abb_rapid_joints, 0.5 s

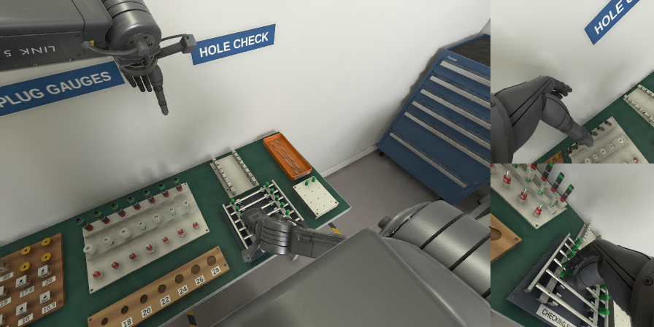R joints -13 40 -37 127 -10 -68 53, 335 -177 902, 0 -6 -100, 100 2 0, 6, tips 12 30 105, 18 49 105, 3 47 105, -8 34 55, -18 33 50. L joints 120 5 -110 84 -95 69 -99, 562 -65 1278, 0 0 -100, -100 0 0, 81, tips 13 10 103, 18 -89 104, 3 -90 105, -11 -90 102, -24 -88 86. Torso joints 893. Base. Head -29 52. Camera 120 -38 1556, 54 -30 -79, -48 -88 0
T_ROB_R: MoveAbsJ [-12.9,40.1,-37.4,126.5,-9.7,-68.1,53.1], vmax, fine, tool0;
T_ROB_R: g_MoveTo 5.5;
T_ROB_R: Set_thumb [12.3,29.7,104.7];
T_ROB_R: Set_index [17.9,48.6,105.0];
T_ROB_R: Set_middle [3.3,47.2,105.3];
T_ROB_R: Set_ring [-8.0,33.9,55.4];
T_ROB_R: Set_little [-18.2,33.3,49.6];
T_ROB_L: MoveAbsJ [120.2,5.4,-110.1,84.4,-95.1,68.9,-98.9], vmax, fine, tool0;
T_ROB_L: g_MoveTo 80.6;
T_ROB_L: Set_thumb [12.7,10.3,103.3];
T_ROB_L: Set_index [17.7,-89.0,104.2];
T_ROB_L: Set_middle [3.3,-89.5,105.2];
T_ROB_L: Set_ring [-10.5,-90.1,102.1];
T_ROB_L: Set_little [-23.7,-87.9,85.7];
Set_torso [892.9];
Set_base [0.0,0.0,0.0];
Set_head [-28.6,51.6];

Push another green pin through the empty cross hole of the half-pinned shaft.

T_ROB_R: MoveAbsJ [-12.9,39.8,-37.5,125.4,-10.0,-67.1,53.2], vmax, fine, tool0;
T_ROB_R: g_MoveTo 0.0;
T_ROB_R: Set_thumb [13.7,36.1,102.9];
T_ROB_R: Set_index [16.9,43.0,102.7];
T_ROB_R: Set_middle [2.9,46.7,105.0];
T_ROB_R: Set_ring [-8.1,34.3,55.4];
T_ROB_R: Set_little [-18.0,33.3,49.2];
Set_base [-0.1,-0.1,0.0];
